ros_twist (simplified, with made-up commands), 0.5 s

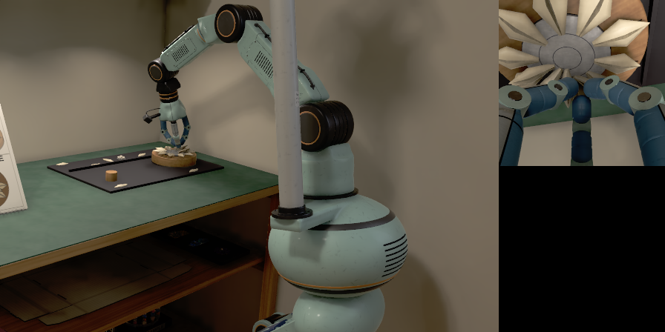R 568 -117 70, -3 -29 -96, 74 -65 17, 7, tips 0 -12 146, 9 5 145, -9 5 145. Base. Camera -804 1252 518, 60 -76 -25, -77 -63 9

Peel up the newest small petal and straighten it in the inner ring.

twist: {linear: {x: -0.009, y: -0.005, z: 0.036}, angular: {x: 0.00, y: 0.00, z: 0.00}}
gripper: {position: 0.017}
thumb: {thumb_x: 0.000, thumb_y: -0.009, thumb_z: 0.001}
index: {index_x: 0.010, index_y: 0.005, index_z: 0.002}
middle: {middle_x: -0.010, middle_y: 0.006, middle_z: 0.002}
cmd_vel: {linear: {x: 0.000, y: 0.000}, angular: {z: 0.000}}
